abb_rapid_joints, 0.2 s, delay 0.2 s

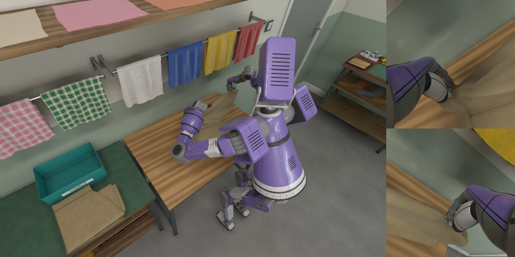R joints 64 50 -26 120 45 -94 39, 511 -245 198, -1 0 -100, 100 -1 -1, 0, tips 16 44 122, 20 60 126, 4 58 125, -13 53 122. L joints 69 37 -50 118 29 -92 55, 511 117 120, -1 0 -100, -100 1 1, 0, tips 12 -47 121, 21 -59 126, 2 -59 126, -13 -51 122. Torso joints 437. Base. Camera -202 666 1052, 51 -41 -75, -61 -79 2
T_ROB_R: MoveAbsJ [64.3,49.6,-25.6,120.0,44.9,-94.4,38.9], vmax, fine, tool0;
T_ROB_R: g_MoveTo 0.2;
T_ROB_R: Set_thumb [16.2,43.7,122.0];
T_ROB_R: Set_index [19.6,60.1,125.8];
T_ROB_R: Set_middle [4.2,57.8,124.7];
T_ROB_R: Set_ring [-12.7,53.2,121.8];
T_ROB_L: MoveAbsJ [69.1,37.1,-49.9,117.8,29.2,-91.9,55.0], vmax, fine, tool0;
T_ROB_L: g_MoveTo 0.0;
T_ROB_L: Set_thumb [11.9,-47.0,121.1];
T_ROB_L: Set_index [20.9,-59.1,126.1];
T_ROB_L: Set_middle [1.8,-58.6,125.8];
T_ROB_L: Set_ring [-12.8,-51.3,122.2];
Set_torso [436.8];
Set_base [0.0,0.0,0.0];

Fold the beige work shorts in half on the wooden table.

T_ROB_R: MoveAbsJ [64.2,49.7,-25.5,120.1,45.0,-94.4,38.9], vmax, fine, tool0;
T_ROB_R: g_MoveTo 0.0;
T_ROB_R: Set_thumb [20.0,73.8,104.8];
T_ROB_R: Set_index [19.7,37.0,115.8];
T_ROB_R: Set_middle [4.9,47.1,119.7];
T_ROB_R: Set_ring [-12.7,53.7,121.1];
T_ROB_L: MoveAbsJ [69.1,37.1,-49.9,118.0,29.2,-92.0,55.0], vmax, fine, tool0;
T_ROB_L: Set_thumb [20.4,-75.2,104.4];
T_ROB_L: Set_index [19.5,-35.0,115.2];
T_ROB_L: Set_middle [4.4,-45.3,119.4];
T_ROB_L: Set_ring [-12.7,-51.4,122.0];
Set_base [-31.6,38.3,-4.2];
